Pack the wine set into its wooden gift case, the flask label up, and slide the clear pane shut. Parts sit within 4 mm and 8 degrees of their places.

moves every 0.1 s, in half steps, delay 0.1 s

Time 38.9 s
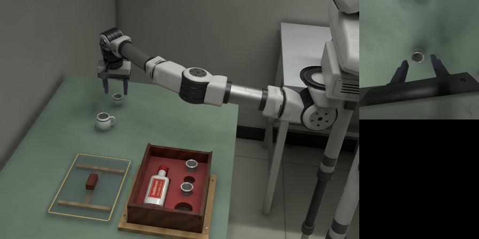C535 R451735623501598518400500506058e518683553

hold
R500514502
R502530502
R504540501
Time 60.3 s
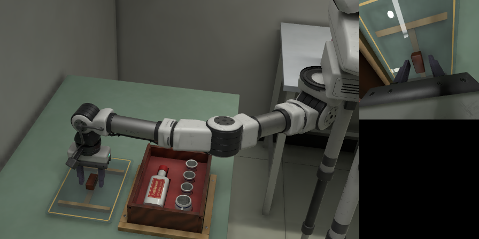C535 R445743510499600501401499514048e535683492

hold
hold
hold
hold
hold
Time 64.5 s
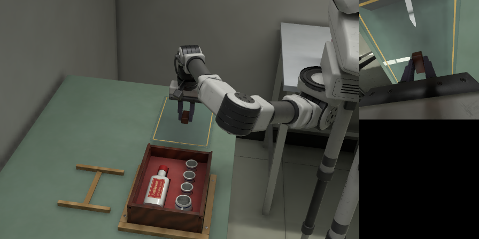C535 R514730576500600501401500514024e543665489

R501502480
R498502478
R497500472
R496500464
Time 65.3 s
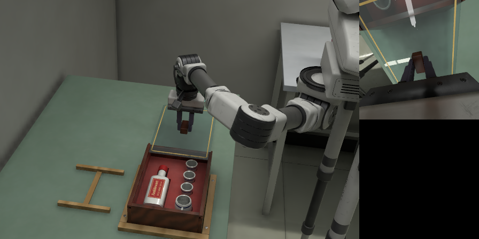C535 R513731560500600501401500514024e554667477

R489498409
R488498407
R486498407
R488498407
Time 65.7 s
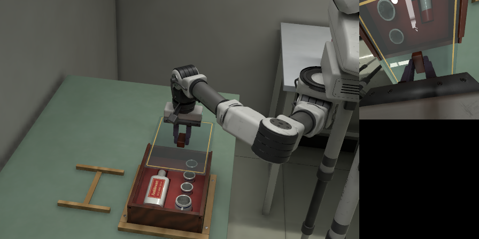C535 R510731542500600501401500514024e567670468

R488500407
R489500409
R489500411
R490500418
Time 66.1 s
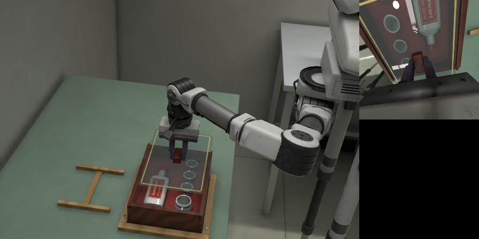C535 R507730523500600502401499514024e577672462

R491500435500500498500
R494500450
R496500464
R497500472498498498500
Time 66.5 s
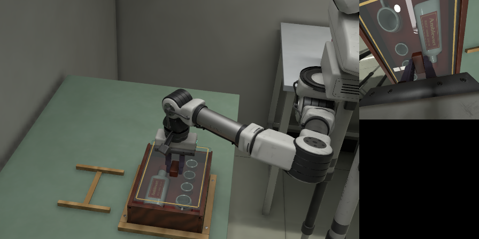C535 R505731510500600502401499514024e582674460

R497500484
R498500490
hold
hold
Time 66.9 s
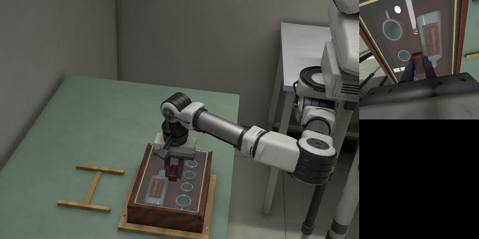C535 R505731507500600502401500514024e583674460

R499500496500500500520
hold
hold
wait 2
R500500502
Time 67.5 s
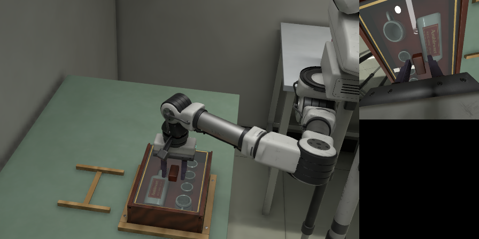C535 R504731507500600502401499514044e583674460

R500498502
R500488502
R500472500
R500448500
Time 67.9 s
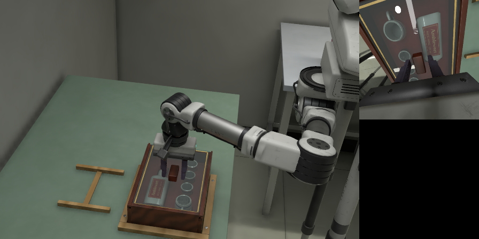C535 R505729507500600502401500514044e583673460

R500428500
R500418500
R500420500
R500438500
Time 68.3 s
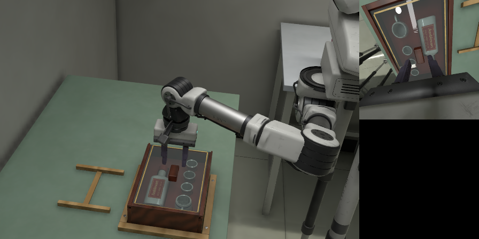C535 R505714507500600502401499514044e583665462

R500458500
R500480500
hold
hold
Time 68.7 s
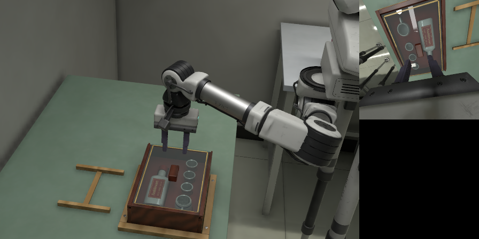C535 R505707507500600502401500514044e583663463

hold
hold
hold
hold
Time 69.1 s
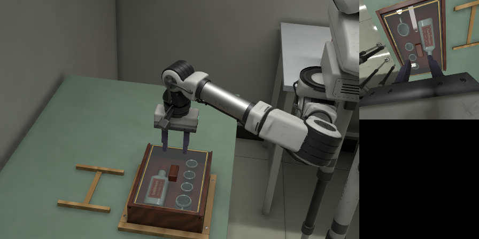C535 R505707507500600502401500514044e583663463

hold
hold
hold
hold
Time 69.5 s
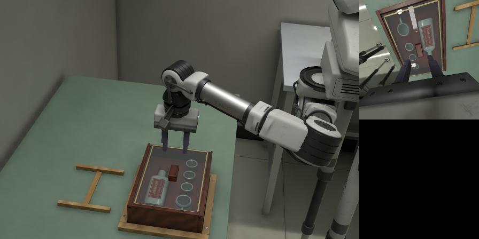C535 R505707507500600502401500514044e583663463

done
